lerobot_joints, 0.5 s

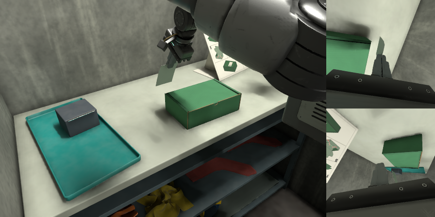R joints 71 57 -75 121 -45 -15 64, 546 -198 179, 48 57 -66, -88 34 -34, 0. L joints 110 20 -112 111 -71 -19 91, 593 154 215, 53 3 -85, 85 1 53, 0. Torso joints 789. Base. Camera -78 560 523, 74 -40 -54, -50 -86 -4
{"right_j1.pos": 70.6, "right_j2.pos": 57.3, "right_j3.pos": -75.0, "right_j4.pos": 120.7, "right_j5.pos": -44.7, "right_j6.pos": -15.4, "right_j7.pos": 63.5, "right_grip.pos": 0, "left_j1.pos": 110.4, "left_j2.pos": 20.0, "left_j3.pos": -112.4, "left_j4.pos": 111.0, "left_j5.pos": -70.6, "left_j6.pos": -19.2, "left_j7.pos": 90.9, "left_grip.pos": 0, "t1.pos": 789.4, "forward.pos": 0.0, "left.pos": 0.0, "turn_left.pos": 0.0}

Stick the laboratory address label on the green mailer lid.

{"right_j1.pos": 70.7, "right_j2.pos": 57.3, "right_j3.pos": -75.0, "right_j4.pos": 120.6, "right_j5.pos": -44.8, "right_j6.pos": -15.4, "right_j7.pos": 63.6, "right_grip.pos": 0, "left_j1.pos": 111.2, "left_j2.pos": 2.6, "left_j3.pos": -111.6, "left_j4.pos": 96.7, "left_j5.pos": -68.1, "left_j6.pos": -4.4, "left_j7.pos": 92.1, "left_grip.pos": 0, "t1.pos": 788.7, "forward.pos": 0.0, "left.pos": 0.0, "turn_left.pos": 0.0}
